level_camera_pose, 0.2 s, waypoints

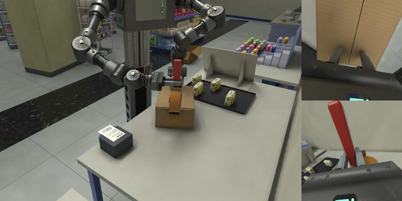R 129 406 888, 99 0 -13, -13 4 -99, 22. L 158 566 1165, -2 99 -14, -99 0 13, 54. Base. Camera 1494, 0 49 87, 100 0 0
R532602472599500487487504401022 L540641541498599486401500513054 B500500500

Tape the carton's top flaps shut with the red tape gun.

R533597474599499487487503401000 L540642541498599486401500513055
